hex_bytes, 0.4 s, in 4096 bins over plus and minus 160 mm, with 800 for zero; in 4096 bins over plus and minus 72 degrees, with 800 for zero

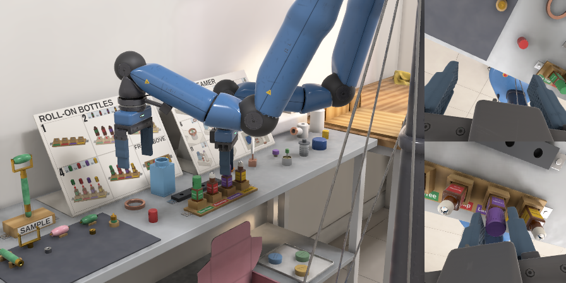R 33 593 1572, 0 100 0, 23 0 97, 33. L -196 474 1345, 0 100 0, 45 0 90, 94. Base. Camera 681, 0 31 95, 100 1 0

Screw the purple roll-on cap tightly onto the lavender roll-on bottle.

80380080480080081CFFF800800800800800800000800800800
